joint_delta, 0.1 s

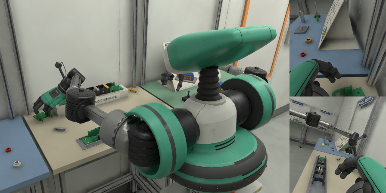R joints 85 66 -75 76 153 -84 -63, 487 -257 1027, -26 54 -80, 28 83 47, 69, tips 15 5 125, 23 89 125, 6 89 126, -10 40 66, -22 39 59. L joints 98 17 -100 42 50 -88 147, 735 299 953, 54 14 -83, 27 -96 2, 65, tips 15 -7 125, 24 -87 126, 6 -87 125, -10 -41 66, -21 -39 60. Torso joints 232. Base. Camera -386 555 1562, 72 -53 -45, -58 -81 4

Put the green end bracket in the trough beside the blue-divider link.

R500501500501500500500500t500500500i500500500m500499500r500500500l500500500 L496500500500498502503500t500500500i500501500m500500500r500500500l501500499 B500500500
